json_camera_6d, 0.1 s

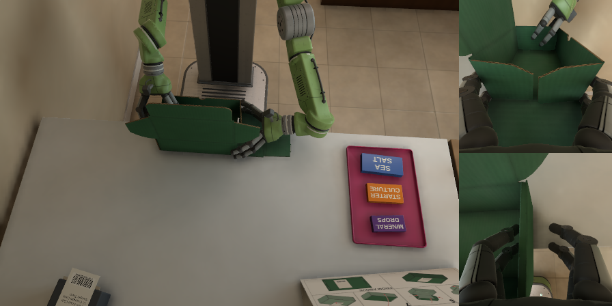R -219 -101 1188, 2 89 45, -99 -3 10, 45, tips 18 -31 147, 18 30 147, -18 31 146, -18 -32 147. L 19 -73 1192, -96 7 28, 6 -90 43, 126, tips 18 85 138, 18 -87 139, -18 -84 140, -18 84 140. Base. Camera 1932, -1 -43 -90
{"right": {"position": [-0.219, -0.101, 1.188], "rotation": [-0.107, 0.447, -0.888, -0.994, -0.033, 0.104], "gripper": 0.045, "thumb": [0.018, -0.031, 0.147], "index": [0.018, 0.030, 0.147], "middle": [-0.018, 0.031, 0.146], "ring": [-0.018, -0.032, 0.147]}, "left": {"position": [0.019, -0.073, 1.192], "rotation": [-0.284, -0.431, -0.856, 0.062, -0.899, 0.433], "gripper": 0.126, "thumb": [0.018, 0.085, 0.138], "index": [0.018, -0.087, 0.139], "middle": [-0.018, -0.084, 0.140], "ring": [-0.018, 0.084, 0.140]}, "base": [0.000, 0.000, 0.000]}

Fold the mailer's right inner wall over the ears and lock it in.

{"right": {"position": [-0.219, -0.100, 1.188], "rotation": [-0.103, 0.449, -0.888, -0.994, -0.029, 0.101], "gripper": 0.038, "thumb": [0.018, -0.026, 0.147], "index": [0.018, 0.026, 0.147], "middle": [-0.018, 0.027, 0.146], "ring": [-0.018, -0.030, 0.147]}, "left": {"position": [0.019, -0.073, 1.192], "rotation": [-0.286, -0.427, -0.858, 0.063, -0.902, 0.428], "gripper": 0.126, "thumb": [0.018, 0.085, 0.138], "index": [0.018, -0.083, 0.142], "middle": [-0.018, -0.069, 0.146], "ring": [-0.018, 0.068, 0.147]}, "base": [0.000, 0.000, 0.000]}
